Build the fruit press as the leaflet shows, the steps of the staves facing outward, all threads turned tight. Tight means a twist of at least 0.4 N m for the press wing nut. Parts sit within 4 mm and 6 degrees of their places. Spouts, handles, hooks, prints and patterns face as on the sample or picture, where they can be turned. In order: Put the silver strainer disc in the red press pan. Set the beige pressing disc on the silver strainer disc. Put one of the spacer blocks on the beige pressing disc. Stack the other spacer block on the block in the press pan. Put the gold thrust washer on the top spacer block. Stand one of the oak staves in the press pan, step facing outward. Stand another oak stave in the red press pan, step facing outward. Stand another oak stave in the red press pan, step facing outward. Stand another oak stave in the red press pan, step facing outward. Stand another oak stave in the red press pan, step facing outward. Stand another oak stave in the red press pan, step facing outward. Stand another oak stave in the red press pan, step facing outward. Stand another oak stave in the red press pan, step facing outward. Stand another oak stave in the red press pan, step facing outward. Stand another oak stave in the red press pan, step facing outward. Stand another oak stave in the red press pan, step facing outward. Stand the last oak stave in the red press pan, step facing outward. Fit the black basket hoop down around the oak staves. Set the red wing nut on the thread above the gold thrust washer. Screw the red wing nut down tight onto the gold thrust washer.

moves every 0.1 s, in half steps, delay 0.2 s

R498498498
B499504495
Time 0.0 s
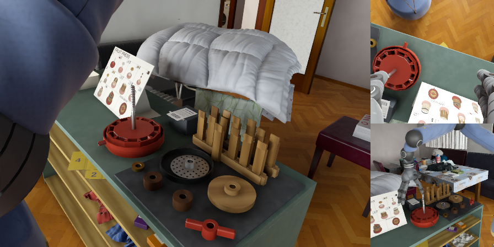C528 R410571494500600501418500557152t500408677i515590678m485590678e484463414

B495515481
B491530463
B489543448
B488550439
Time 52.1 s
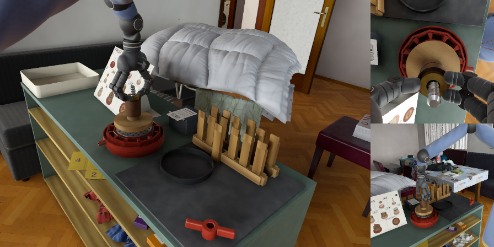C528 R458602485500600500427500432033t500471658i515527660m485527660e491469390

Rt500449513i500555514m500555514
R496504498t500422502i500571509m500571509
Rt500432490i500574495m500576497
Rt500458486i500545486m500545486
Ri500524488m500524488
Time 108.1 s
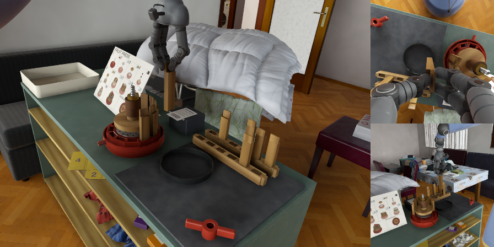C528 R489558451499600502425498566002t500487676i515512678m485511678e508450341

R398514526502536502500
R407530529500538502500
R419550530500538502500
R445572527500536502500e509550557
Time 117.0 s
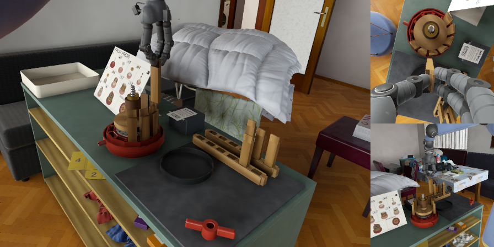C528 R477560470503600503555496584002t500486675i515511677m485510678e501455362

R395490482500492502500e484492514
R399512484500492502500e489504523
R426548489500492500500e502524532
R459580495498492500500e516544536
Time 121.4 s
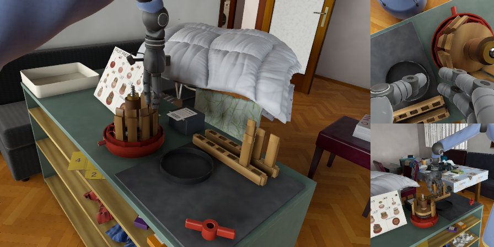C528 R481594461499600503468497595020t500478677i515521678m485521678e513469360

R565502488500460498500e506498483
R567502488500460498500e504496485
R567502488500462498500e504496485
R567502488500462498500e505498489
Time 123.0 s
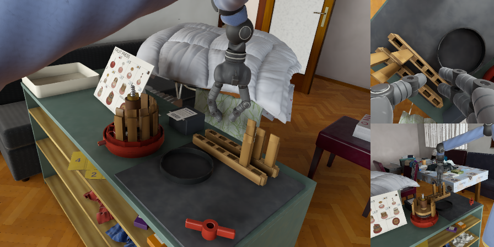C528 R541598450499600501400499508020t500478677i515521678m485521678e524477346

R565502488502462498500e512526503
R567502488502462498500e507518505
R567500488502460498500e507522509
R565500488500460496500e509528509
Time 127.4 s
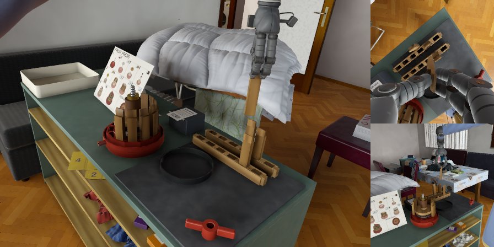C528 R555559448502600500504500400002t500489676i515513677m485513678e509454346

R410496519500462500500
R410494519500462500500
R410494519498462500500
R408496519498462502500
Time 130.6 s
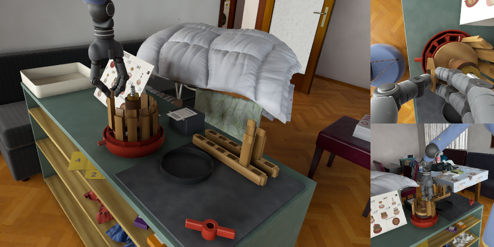C528 R441592473503600503581496558002t500489676i515513677m485513678e473446382

hold
R496502498
R496510496
R496516498
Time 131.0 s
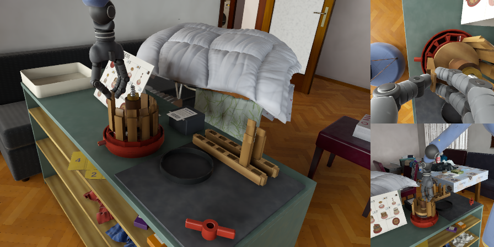C528 R441593473503600503581496559002t500489676i515513677m485513677e474446383

R496518498
R496520500
R498518498
R498510500
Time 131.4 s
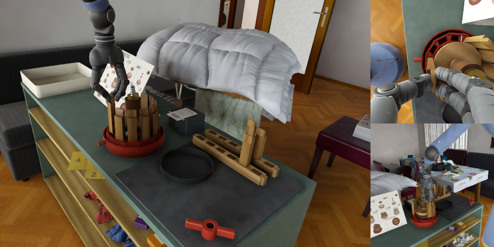C528 R441596473503600503581495559002t500489676i515513677m485513678e474448384

R498500500
hold
hold
R498516500t500521489i500482492m500482492
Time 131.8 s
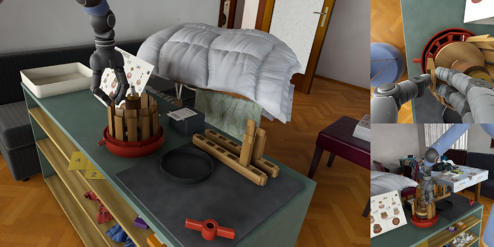C528 R441599473503600503581496559002t500489676i515513677m485513678e475450386

R498532500t500507497i500494498m500494498
R498534500t500499500i500501500m500501500
R496522498t500498500i500502500m500502500
R496510498t500497500i500503500m500503500
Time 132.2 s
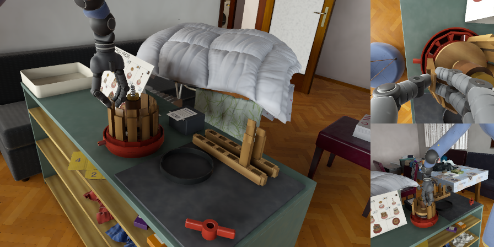C528 R441602473503600503581496559003t500488676i515514678m485513678e475452387

Rt500497500i500504500m500504500
Rt500494500i500505500m500504500
Ri500502500m500502500
R498496500t500495500i500502500m500502500
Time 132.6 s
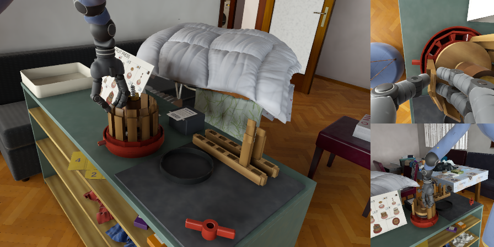C528 R441605473503600503581496559010t500485676i515517678m485517678e476454389

R498480500500502500500t500497500m500502500
R498460500500506500500t500498500
R500446500500518500500i500501500e495476478
R500442498500530500500t500499500
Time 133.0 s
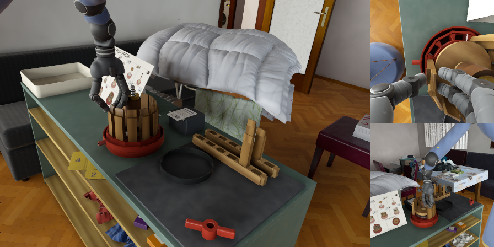C528 R441604473503600503581496558018t500479677i515520678m485520678e476453388

R508440499498536500500
R518440498498536500500
R534448496500536500500
R543458493500538500500
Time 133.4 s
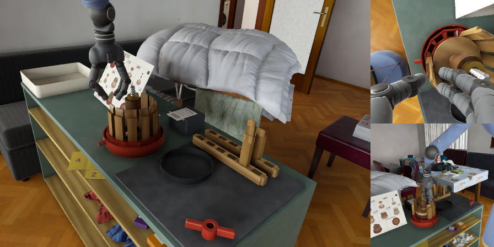C528 R442592472503600503591496542021t500478677i515521678m485521678e476447382

R553472492500538500500
R557482491500538500500
R561492491498538500500
R561498491498538500500
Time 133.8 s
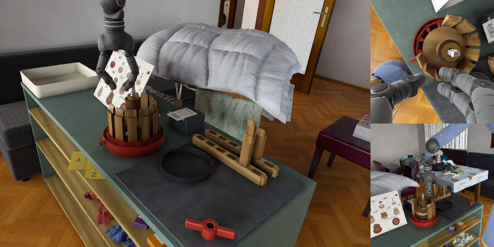C528 R451583471503600502599497516021t500477677i515521678m485521678e481446376

R561504491500538500500
R561506491500538500500
R559508491500536498500
R559508491500538498500e529518489
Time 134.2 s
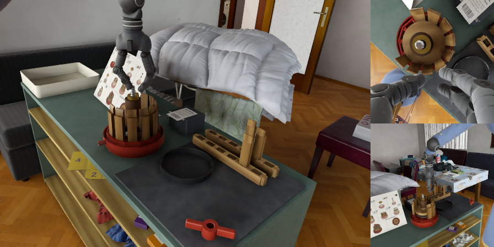C528 R465583469502600501599498487021t500477677i515521678m485521678e489449371

R559508491500538500500e529518487
R561508491500538500500e531522486
R561508491500536498500
R561508491500538498500
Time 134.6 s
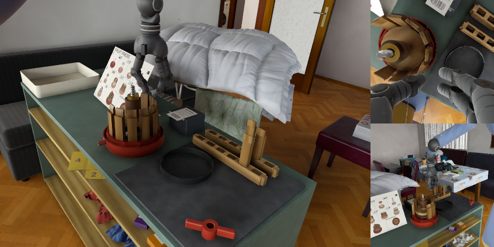C528 R478585467502600500592498460021t500477677i515521678m485521678e496452367

R559508491500538500500
R559508491500536500500
R559508489500536498500
R559508491500538498500
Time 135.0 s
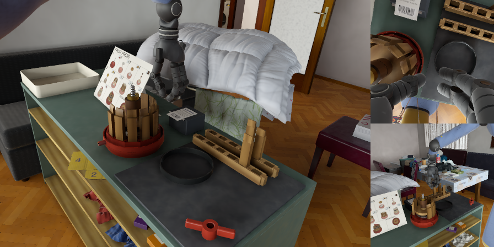C528 R492587465501600500577499436021t500477677i515521678m485521678e502457363

R561508491500538500500
R561508491502538500500
R559508491502538498500
R559506491500538498500
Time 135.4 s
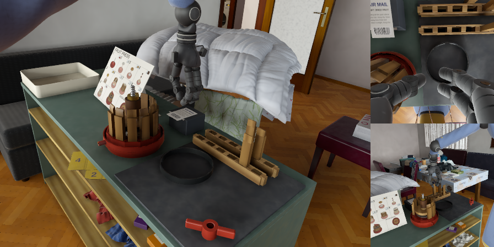C528 R506590463501600499556499417021t500477677i515521678m485521678e509462360

R561508491500538498500
R559510491500536500500
R559508489500536500500
R561506491500538498500e518524496
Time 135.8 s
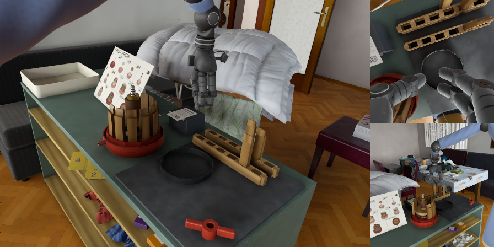C528 R519592461501600500531499405021t500477677i515521678m485521678e514468357

R561508491500538498500e516524498
R559508491500536498500
R559508491500536498500
R559506491502538498500
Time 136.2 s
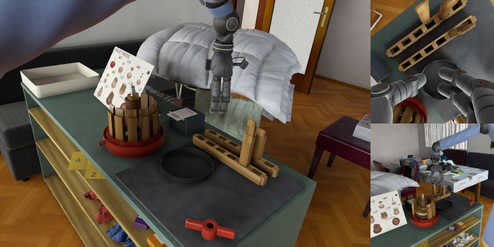C528 R533594459500600500503500400021t500477677i515521678m485521678e518472355

R559508491502538500500
R559506491500538500500
R559508491500538498500
R559508491500536498500
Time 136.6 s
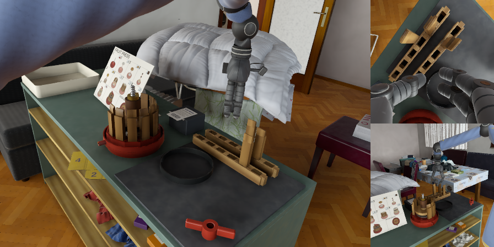C528 R547596457500600500476500403021t500477677i515521678m485521678e522478353

R559506489500536498500
R559508489500538498500
R557508491502536498500
R549510492500532498500
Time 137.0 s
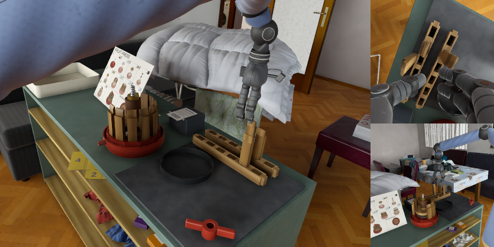C528 R560598454500600500450500413021t500477677i515521678m485521678e525484353

R532514494500524498500
R514514500500516498500
R504508500500508498500
hold
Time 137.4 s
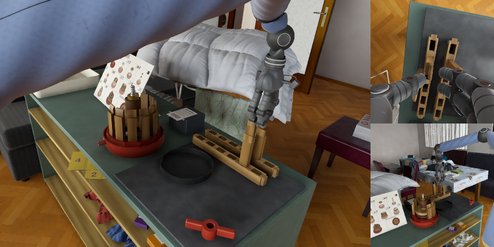C528 R571602453500600500431500428021t500477677i515521678m485521678e527490354

hold
hold
hold
R496514500
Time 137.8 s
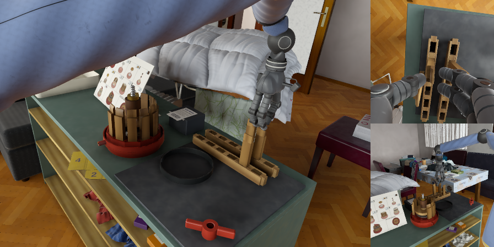C528 R572603453501600500429501430021t500477677i515521678m485521678e528491354

R496528500500502500500t500504500i500496500m500496500e503520508
R496534500t500505500i500495500m500495500
R498526500t500505500
R498516500t500505500i500495500m500495500
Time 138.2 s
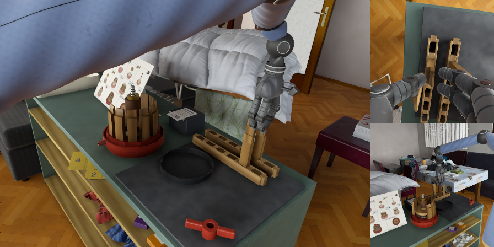C528 R572607453500600500428500431018t500479677i515519678m485519678e528492354

R498506500t500505500i500495500m500495500
Rt500505500i500495500m500495500
Rt500500501i500495500m500495500
Rt500510496i500493497m500492497
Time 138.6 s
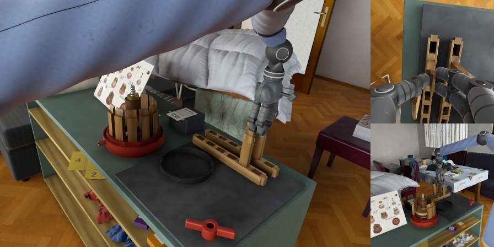C528 R572611453500600500428500431006t500485677i515514678m485514678e529495355

Rt500521489i500485493m500485493
R496496498t500530482i500479488m500479488
R496478498t500529483i500479489m500479489
R496454500502498500500t500529484i500478489m500478489
R496424500502490500500
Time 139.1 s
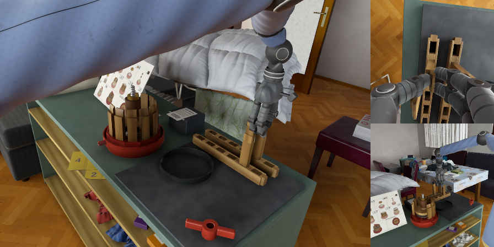C528 R572611453500600500428500431002t500487676i515512678m485512678e529495355

R498402500500482500500
R496388502498474500500
R492384503498466500500
R478388505498462500500e458434517
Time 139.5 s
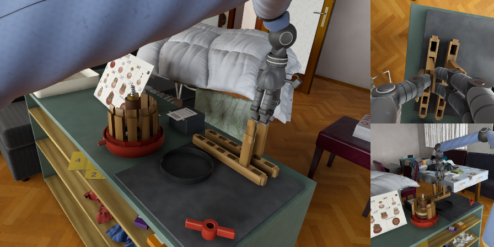C528 R572597453500600501433501426002t500487676i515512677m485512677e526487353

R461396509500462500500e458436517
R435410516500462500500e457440513
R414430520498464500500
R400450526498464500500
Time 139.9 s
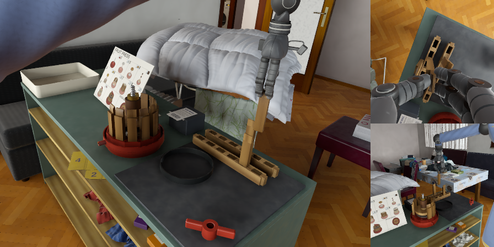C528 R568574454500600501455501411002t500487676i515512677m485512677e518471354

R395464529498462500500
R392476527498462500500
R388478527500464502500
R388478527500464502500
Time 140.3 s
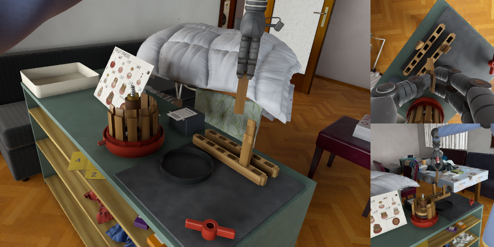C528 R548563459501600500481500402002t500487676i515512677m485512677e510460355

R388478527500464502500
R388480527498462500500
R389480529498462500500
R389478529500462502500e461474525
